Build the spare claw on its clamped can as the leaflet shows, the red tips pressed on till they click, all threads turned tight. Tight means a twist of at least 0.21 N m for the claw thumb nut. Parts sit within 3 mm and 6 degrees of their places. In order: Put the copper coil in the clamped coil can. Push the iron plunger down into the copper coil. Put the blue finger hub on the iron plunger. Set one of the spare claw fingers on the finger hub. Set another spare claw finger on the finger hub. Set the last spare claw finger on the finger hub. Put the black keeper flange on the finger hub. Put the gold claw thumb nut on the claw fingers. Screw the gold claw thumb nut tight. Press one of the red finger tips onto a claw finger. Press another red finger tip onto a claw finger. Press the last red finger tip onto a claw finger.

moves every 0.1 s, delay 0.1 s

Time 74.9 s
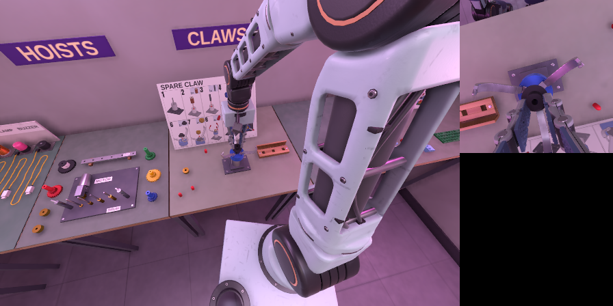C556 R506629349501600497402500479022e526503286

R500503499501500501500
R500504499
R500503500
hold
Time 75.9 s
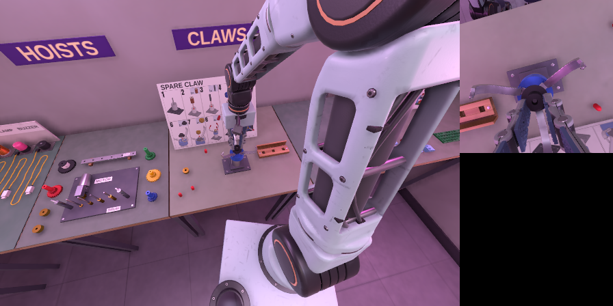C556 R506630348500600498402500479022e526503287

R500506500
R500506500
hold
hold
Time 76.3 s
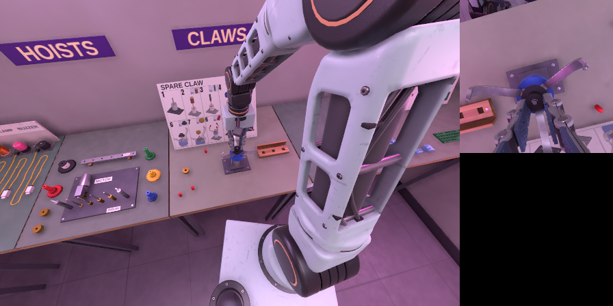C556 R506632348500600498402500479022e526503288

hold
R500502500
R500504500
R500505500
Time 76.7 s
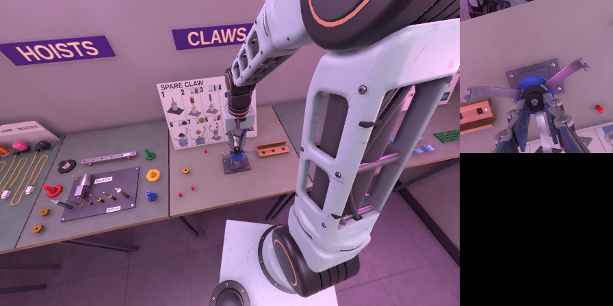C556 R506633349500600498402500479022e526503288

R500505499
hold
R500501500
hold
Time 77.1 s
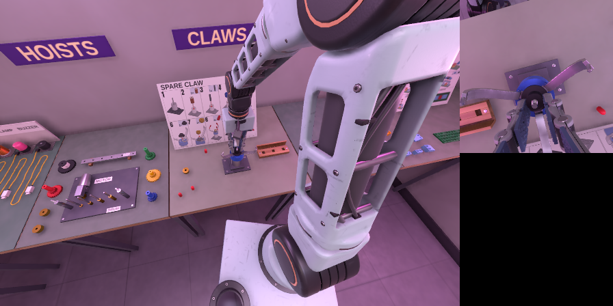C556 R506635348500600498402500479022e525504289

hold
R500500500500500500511
hold
hold
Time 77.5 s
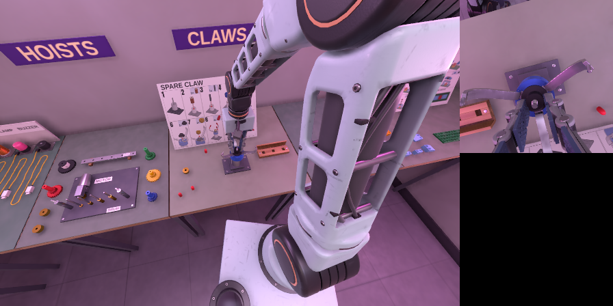C556 R506635348500600498402500479025e525504290

hold
hold
hold
R500494500
R499485500
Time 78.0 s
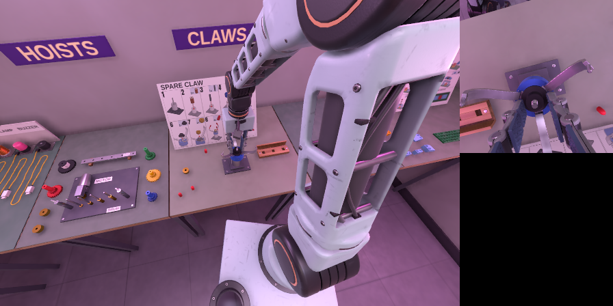C556 R506635348500600498402500479033e525504290

R499473500
R498463500
R494454499
R489451498500500500515
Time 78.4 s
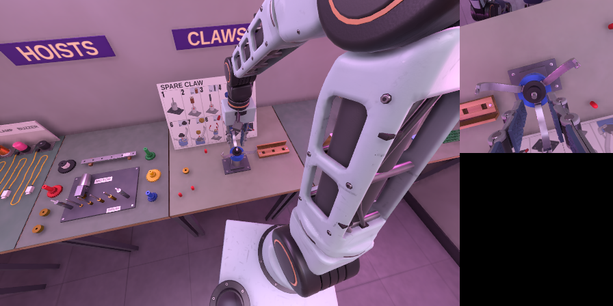C556 R506624348500600498402500479033e527501283

R482458497
R475470496
R467488495
R462505493
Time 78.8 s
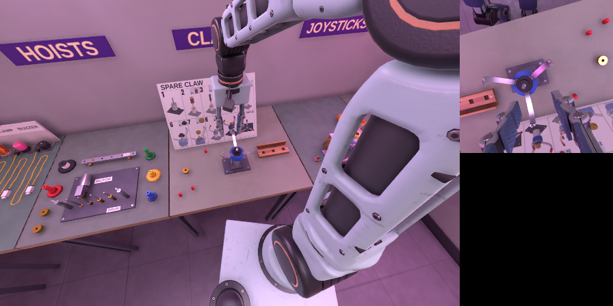C556 R500607348500600499402500479048e528499275

R459521492500500500500
R458531492
R460537492
R461540492
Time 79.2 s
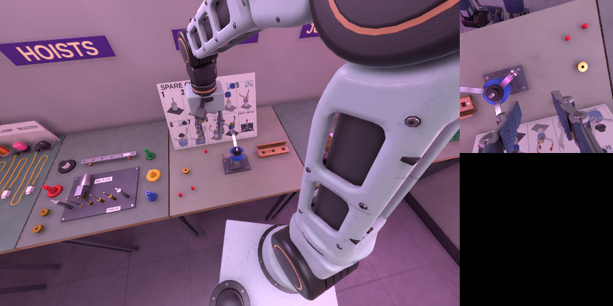C556 R481613344501600498402501479048e523501280

R464540492e473513519
R464540493501500501500
R465541493
R467542493
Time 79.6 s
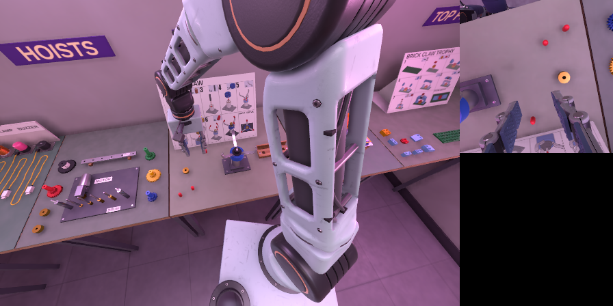C556 R464631341501600498402501479048e511507290

R471540494
R476535495
R487526497
R495516499
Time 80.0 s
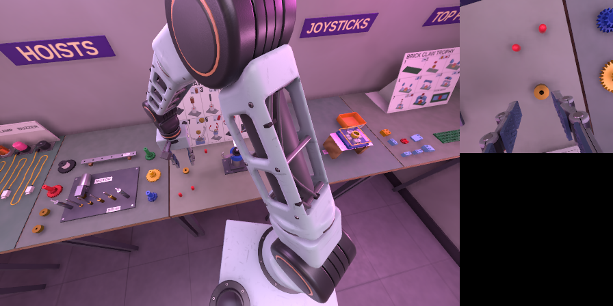C556 R452648338501600499402501479048e498516297

R499507500
hold
hold
hold
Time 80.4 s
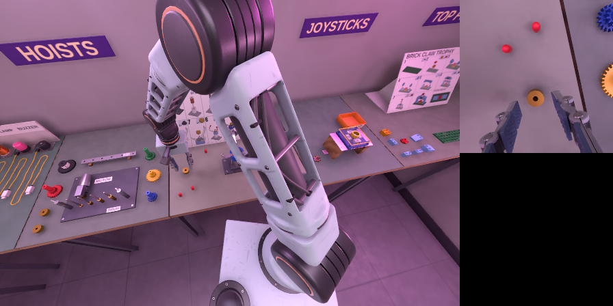C556 R450653337501600499402500479048e496519299

R501504501
R501508501
R501514500501500500500
R501518500
R500516500
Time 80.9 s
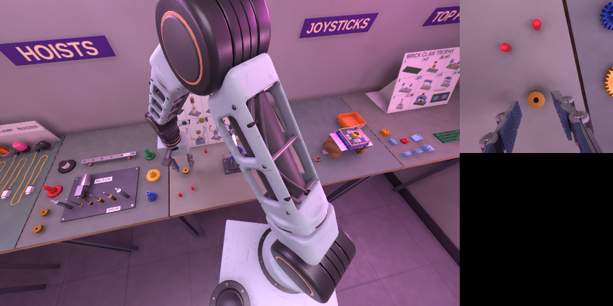C556 R451656338500600499402500479048e495520300

R500510500
R500505500
hold
hold
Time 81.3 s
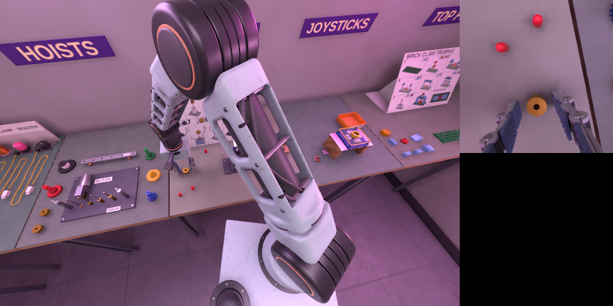C556 R451661338500600500402500479048e493522302

R500499500500500500468
hold
hold
hold
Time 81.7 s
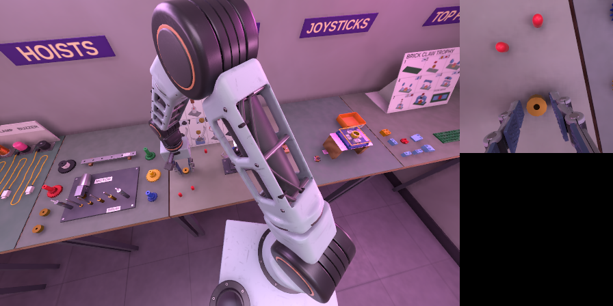C556 R451661338500600500402500479042e493522302

hold
hold
hold
hold
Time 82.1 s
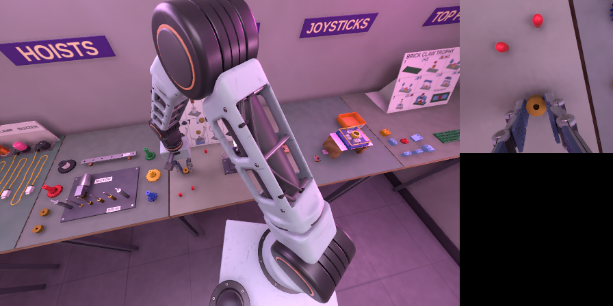C556 R451661338500600500402500479026e493522302

R500494500500498500500
R500486500500493500500
R502473500500484500500
R504462501500474500500
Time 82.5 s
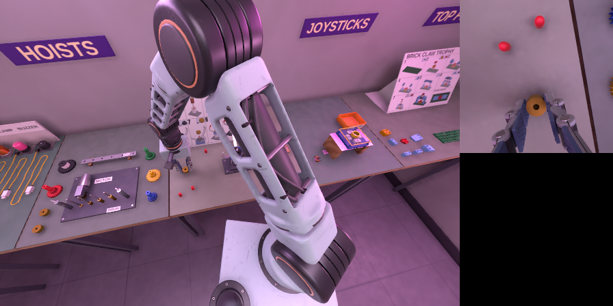C556 R451659338500600500403500477026e494521301

R510454501499464500500
R515450502499456500500
R521453504500452500500
R526459504500450499500
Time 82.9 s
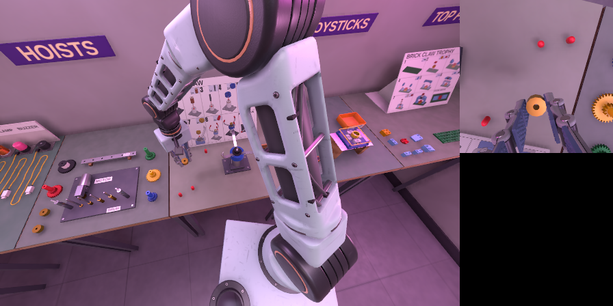C556 R454642338500600500423500437026e508512297

R531466505500450499500
R536471506500450499500
R539478506499450499500
R542483507499450499500
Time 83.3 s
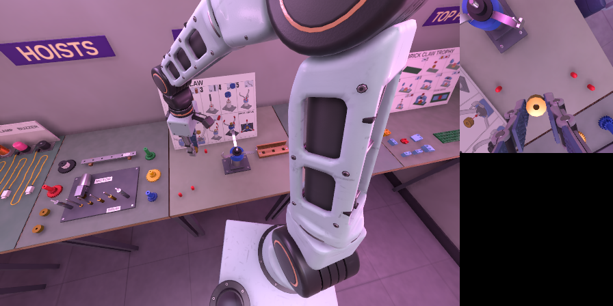C556 R466625340500600500486500401026e522505290

R546487508500450499500
R548491508500451500500
R549495508500452500500
R549500508500454499500
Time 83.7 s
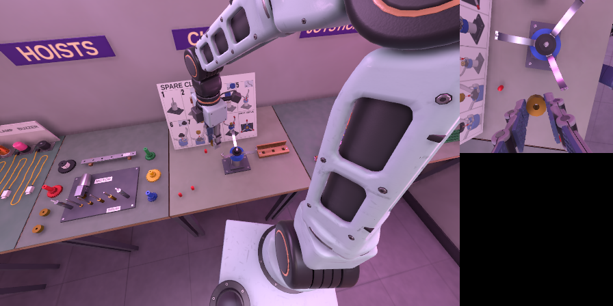C556 R485617343500600500558500418026e532501283

R540509507500463499500
R529516505500473499500
R516518503500483499500
R505514501501491499500
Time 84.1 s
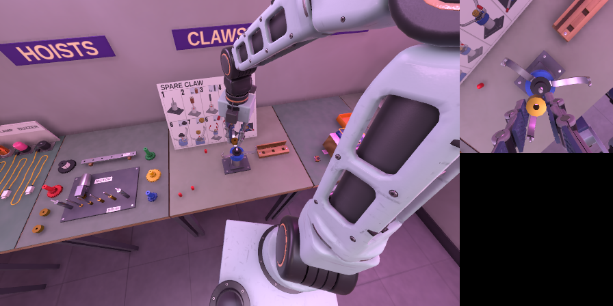C556 R504619346499600499594500466026e537501282

R500508500
R500503499500499500500
R500500500
hold
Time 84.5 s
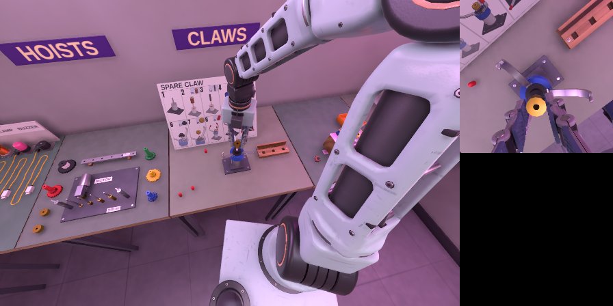C556 R507625347500600500598500478026e538501284

hold
hold
R500503500
R500506500
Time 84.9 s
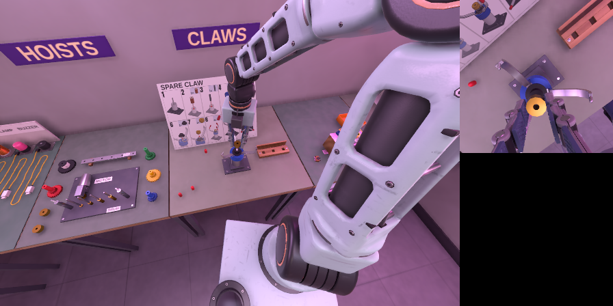C556 R507625347500600499598500478026e538501284

R500508500
R500509499
R500509499
R500507500
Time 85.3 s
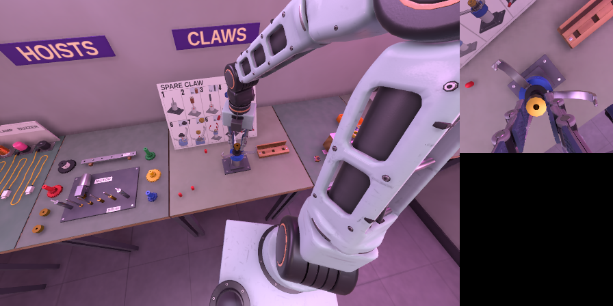C556 R506628346500600499598500478026e538502286

R500504500
hold
hold
R500501501500524500500
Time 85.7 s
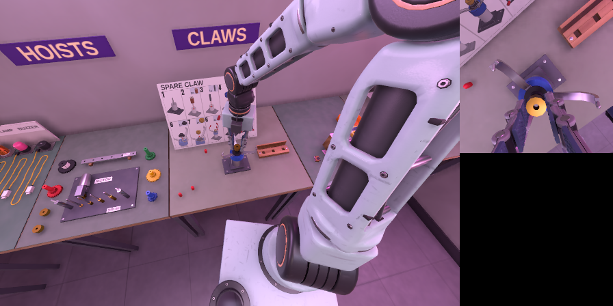C556 R506630346500600499598500478026e538503288

R500501501500548500500
R500501501500557500500
R500501501500559500500
R500501501500558500500
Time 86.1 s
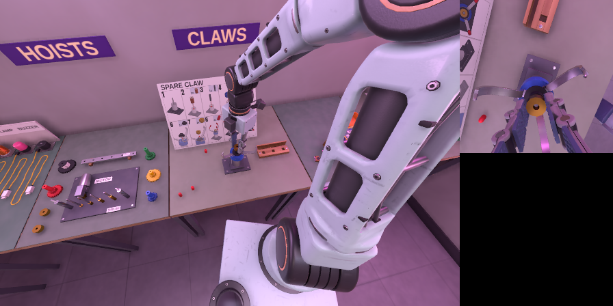C556 R506630347500600499563499422026e536502287

R500501501500558500500
R500501501500559500500
R500501501500558500500
R500501501500559500500
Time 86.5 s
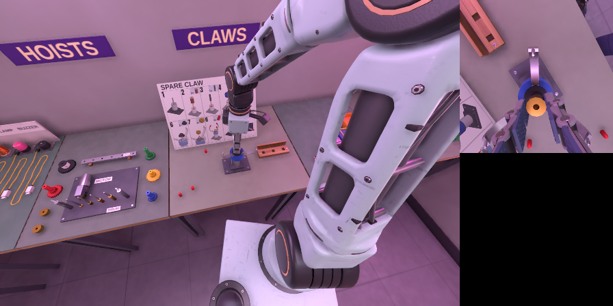C556 R506630347500600499492499400026e533502286

R500501501500559500500
R500501501500557500500
R500501501500558500500
R500501500500559500500
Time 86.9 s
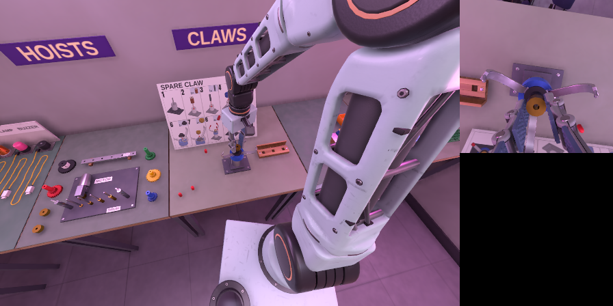C556 R506630347500600499412500452026e530502285

R500501500500557500500
R500501500500558500500
R500501500500557500500
R500501500500557500500
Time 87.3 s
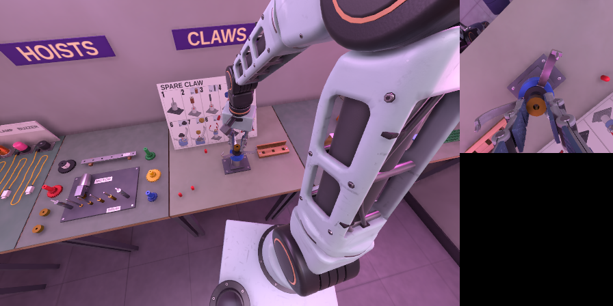C556 R507630347500600499407500537026e527502284

R500501500500557500500
R500501500500559500500
R500501500500559500500
R500501500500558500500
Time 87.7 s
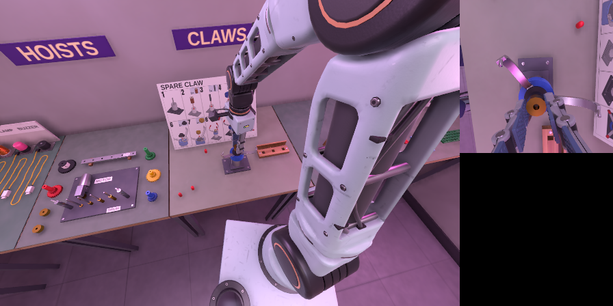C556 R507630347500600499469501595026e525502284

R500501500500557500500
R499501500500557500500
R499501500500554500500
R499501500500533500500
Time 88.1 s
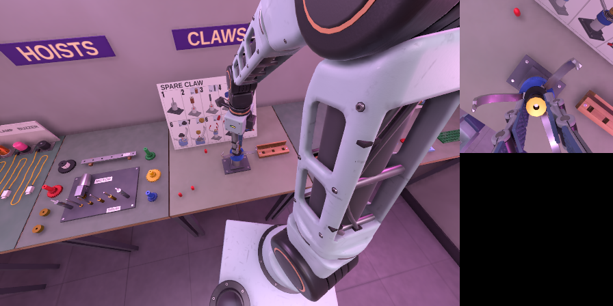C556 R507630346500600499552500586026e522502283

R500501500500512500500
hold
hold
R500501500500499500510
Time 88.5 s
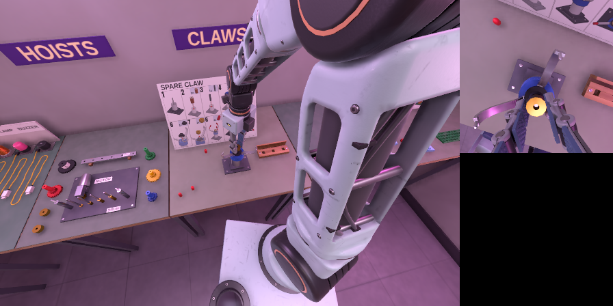C556 R507630346500600499568500573026e522502282

hold
hold
R500500500500500500500
R500500501500487500500
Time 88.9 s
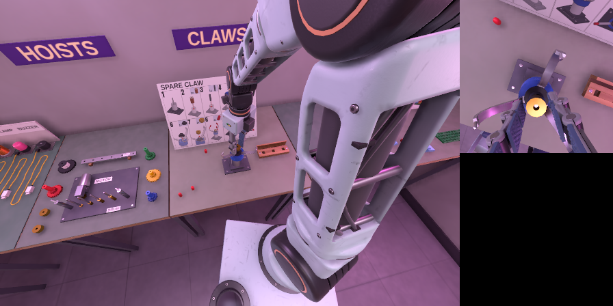C556 R507630346500600499567500574036e522502283

R499500501500464500500
R499500500500448500500
R500500500500442500500
R501500500500442500500
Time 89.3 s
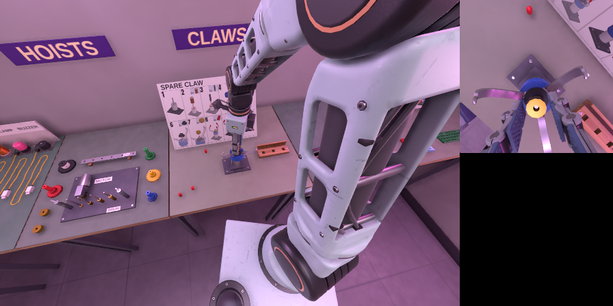C556 R506630347500600500517500599036e523502283

R500500500500442500500
R500500500500443500500
R500500500500442500500
R500500500500442500500
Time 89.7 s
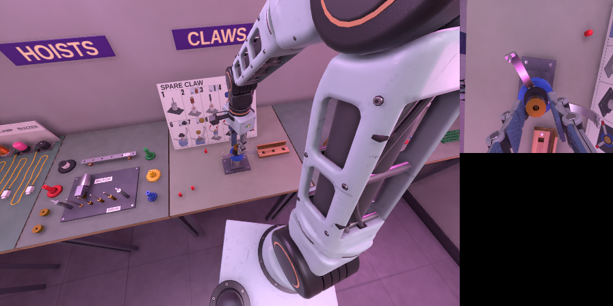C556 R507630347500600500436500576036e526502284

R500500500500442500500
R500500500500443500500
R500500500500443500500
R500500500500443500500
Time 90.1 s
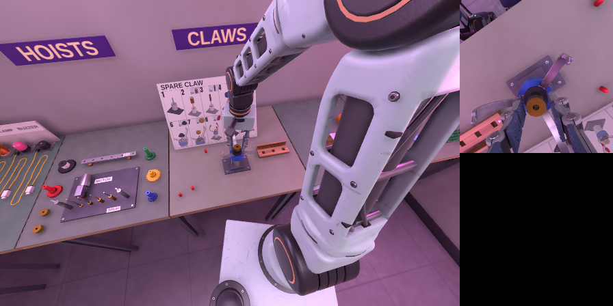C556 R506630347500600500400500500036e528502284

R500500500500442500500
R500500500500443499500
R500500500500443499500
R500500500500442500500
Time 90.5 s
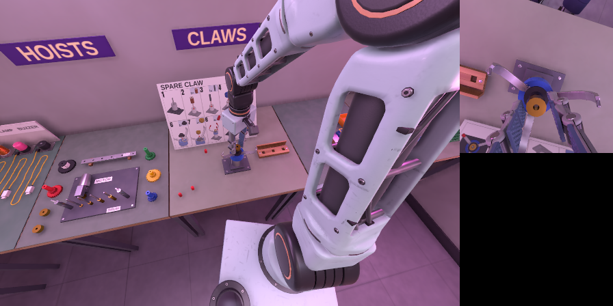C556 R506630347500600500436500423036e531502285

R500500500500443500500
R501500500500442500500
R500501500500443500500
R500501500500443500500
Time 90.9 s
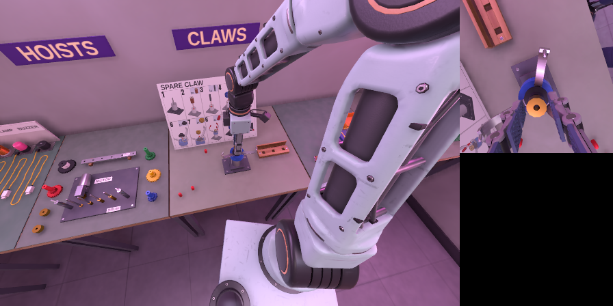C556 R507630347500600500518500402036e534502286

R500500500500442500500
R500500500500442500500
R500500500500443500500
R500500500500456500500
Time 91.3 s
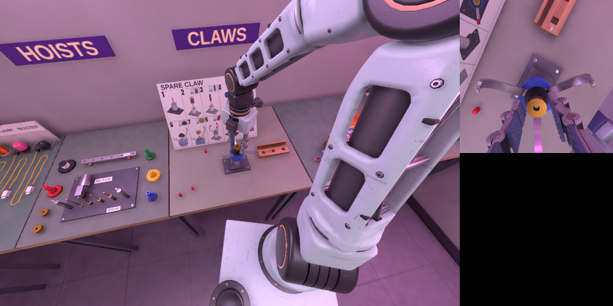C556 R506630347500600499581500442036e537503288

R500500500500479500500
R500500500500494500480
hold
hold
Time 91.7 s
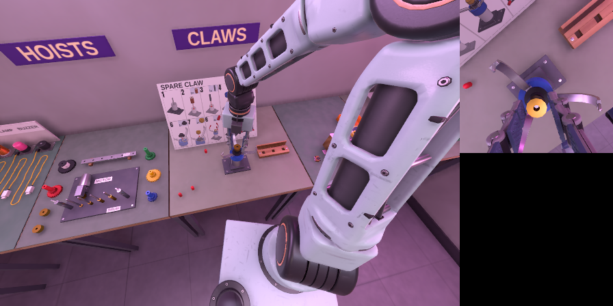C556 R506630347500600499598500479033e539503288

hold
hold
hold
hold
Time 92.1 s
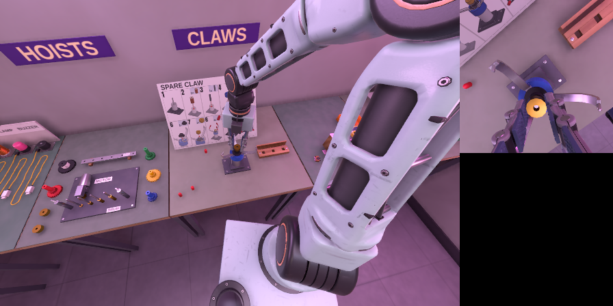C556 R507630347500600499598500479026e539503288

hold
R500500500500525500500
R500500500500549500500
R500500500500556500500
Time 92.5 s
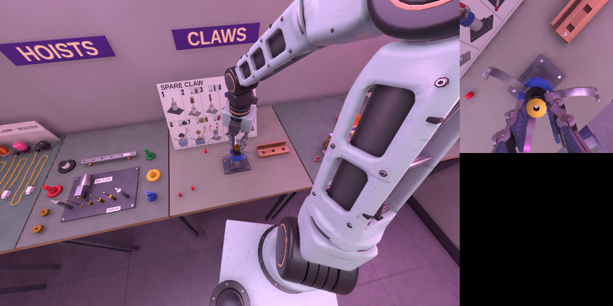C556 R506630347500600499593500464026e538503288

R500500500500557500500
R500500500500558500500
R500500500500558500500
R500500500500558500500
